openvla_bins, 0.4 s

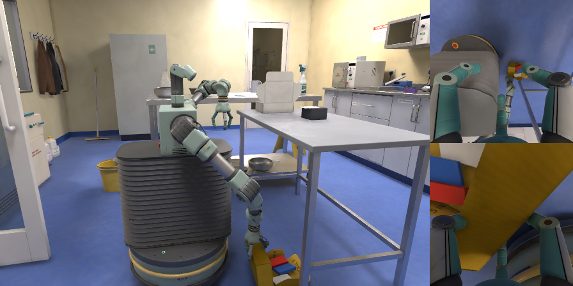R 205 597 1393, 0 97 25, -99 3 -12, 55, tips 0 -44 145, 27 18 145, -26 17 144. L 50 -101 1581, 1 97 25, 77 -17 62, 79, tips 0 48 146, 41 -24 146, -41 -23 147. Base. Camera 1071, -1 -97 -25

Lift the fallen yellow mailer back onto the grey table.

128 128 128 128 128 128 100 128 120 130 136 134 131 120 135 132 128 128 128 128 128 128 143 128 128 128 128 128 128 128 128 128 45 128 128
